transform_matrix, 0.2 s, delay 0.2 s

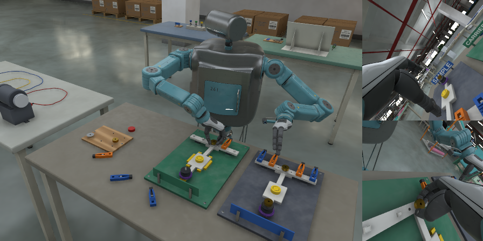R 475 28 47, 1 -1 -100, -31 95 -1, 18, tips 12 30 124, 24 64 125, 6 63 124. L 571 290 131, 70 8 -71, -71 19 -68, 96, tips 15 12 123, 21 -106 124, 4 -106 125. Base. Camera 1479 175 748, -82 -25 -51, -30 95 2
right matrix: -0.952 -0.306 0.006 0.475 -0.306 0.952 -0.011 0.028 -0.002 -0.013 -1.000 0.047; gripper: 0.018; thumb: 0.012 0.030 0.124; index: 0.024 0.064 0.125; middle: 0.006 0.063 0.124
left matrix: -0.077 -0.708 0.702 0.571 -0.979 0.186 0.080 0.290 -0.187 -0.682 -0.707 0.131; gripper: 0.096; thumb: 0.015 0.012 0.123; index: 0.021 -0.106 0.124; middle: 0.004 -0.106 0.125
base: 0.000 0.000 0.000

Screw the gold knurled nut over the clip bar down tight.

right matrix: -0.957 0.288 0.003 0.474 0.288 0.957 0.002 0.028 -0.002 0.003 -1.000 0.048; gripper: 0.001; thumb: 0.021 0.058 0.113; index: 0.021 0.047 0.120; middle: 0.006 0.050 0.119
